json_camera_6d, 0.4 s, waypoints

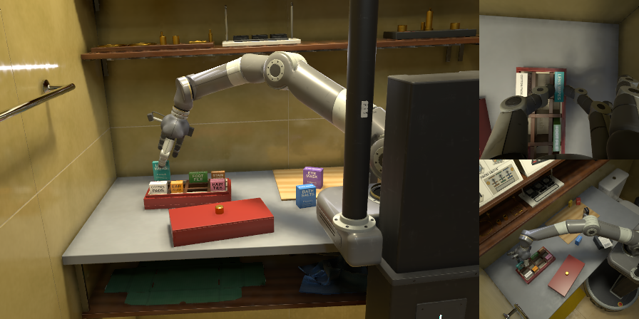R -274 2 1549, -37 87 32, 0 -35 94, 14, tips 0 -20 175, 30 111 168, 0 17 178, -30 100 174. Camera 606, -4 -95 -31
{"arm": {"position": [-0.274, 0.002, 1.549], "rotation": [-0.930, -0.344, -0.127, 0.001, -0.347, 0.938], "gripper": 0.014, "thumb": [0.000, -0.020, 0.175], "index": [0.030, 0.111, 0.168], "middle": [0.000, 0.017, 0.178], "ring": [-0.030, 0.100, 0.174]}}

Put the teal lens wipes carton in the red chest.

{"arm": {"position": [-0.275, 0.003, 1.550], "rotation": [-0.927, -0.351, -0.129, 0.000, -0.347, 0.938], "gripper": 0.000, "thumb": [0.000, -0.015, 0.174], "index": [0.030, 0.111, 0.169], "middle": [0.000, 0.010, 0.175], "ring": [-0.030, 0.100, 0.174]}}
